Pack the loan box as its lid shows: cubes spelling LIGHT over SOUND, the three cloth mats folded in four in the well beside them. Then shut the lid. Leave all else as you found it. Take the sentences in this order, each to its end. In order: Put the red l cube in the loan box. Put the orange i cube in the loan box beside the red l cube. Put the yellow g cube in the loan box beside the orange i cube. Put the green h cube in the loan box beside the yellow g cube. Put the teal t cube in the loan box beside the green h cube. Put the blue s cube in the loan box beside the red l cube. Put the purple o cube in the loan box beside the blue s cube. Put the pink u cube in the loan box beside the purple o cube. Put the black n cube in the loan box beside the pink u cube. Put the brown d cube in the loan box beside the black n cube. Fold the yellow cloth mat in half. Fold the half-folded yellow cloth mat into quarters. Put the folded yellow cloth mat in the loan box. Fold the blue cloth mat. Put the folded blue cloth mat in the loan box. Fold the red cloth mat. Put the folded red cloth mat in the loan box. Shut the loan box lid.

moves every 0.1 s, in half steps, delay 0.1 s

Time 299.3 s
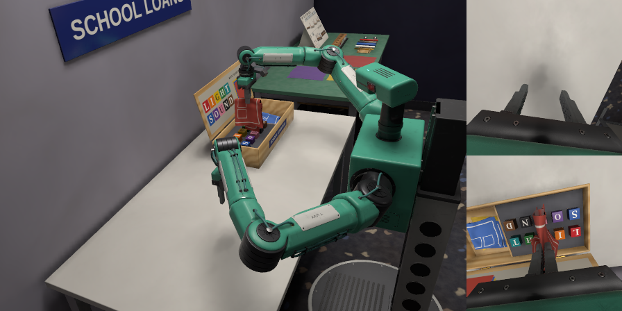C531 R503675665500600500459500409003e595632668 L482702511500600500591500458059e505664422

R527500566e517508512
R529502565
R528500563
R528500563
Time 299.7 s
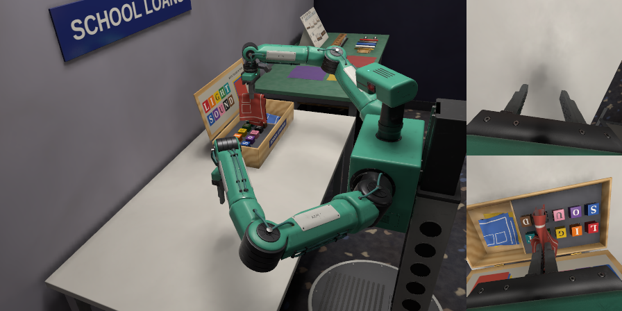C531 R509676679500600499459500409003e600634672 L482702511500600500591500458059e505664422

R526500564
R526502562
R518500539
hold
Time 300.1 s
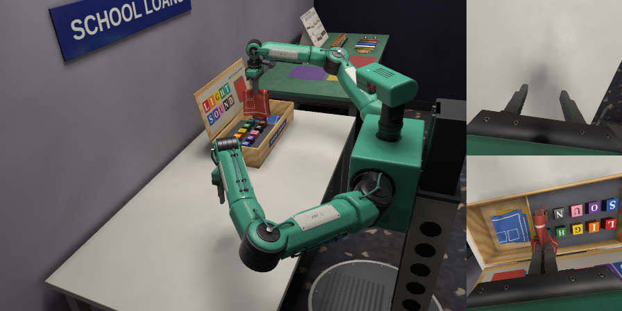C531 R514676692500600499459499409003e603637675 L482702511500600500591500458059e505664422

hold
hold
hold
hold
